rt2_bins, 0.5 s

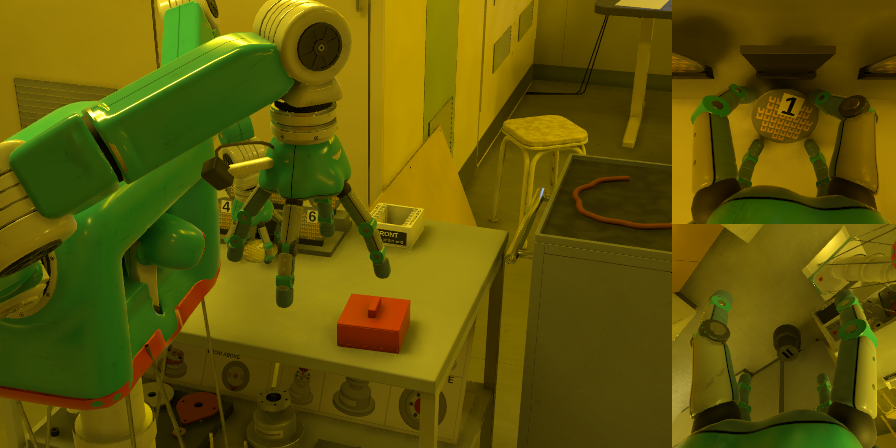R 418 -312 1355, 0 0 -100, -1 100 0, 126, tips 0 -73 123, 72 0 123, 0 72 123, -72 0 123. L 38 569 898, 1 18 -98, 72 68 13, 76, tips 0 44 123, 47 0 123, 0 -45 123, -46 0 123. Base. Camera 664 -1104 1777, -24 87 -42, 97 26 -1

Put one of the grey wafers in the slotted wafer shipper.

0 128 128 128 128 128 128 0 128 128 128 128 128 128 128 128 128 128 128 128 128 128 128 128 128 128 152 128 124 128 131 128 128 128 132 128 131 128 128 128 128 128
